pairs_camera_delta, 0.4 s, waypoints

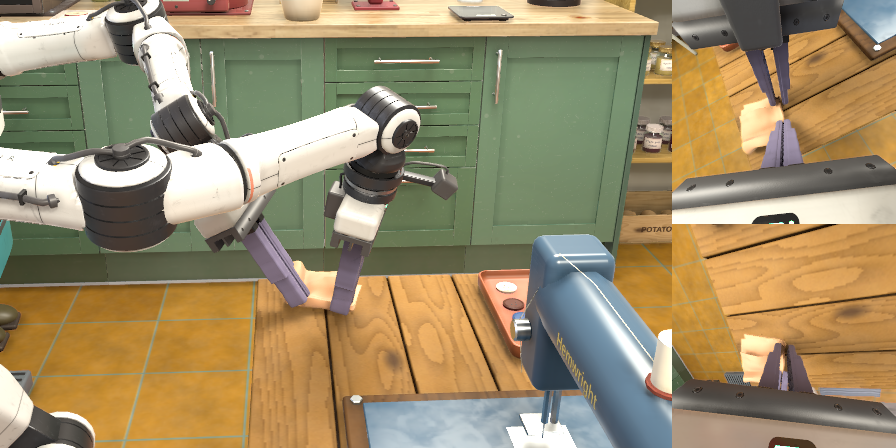R 9 96 1040, -18 82 55, -24 50 -83, 12. L -51 90 1050, 51 80 32, -24 49 -84, 2. Camera 1325, 0 -92 -40

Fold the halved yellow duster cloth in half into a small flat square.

R: position x=+1 y=+6 z=-9 rotation rx=-4.7 ry=+0.4 rz=+1.0 grip=+8 | L: position x=+0 y=+5 z=-9 rotation rx=-4.4 ry=+0.6 rz=+0.8 grip=+18
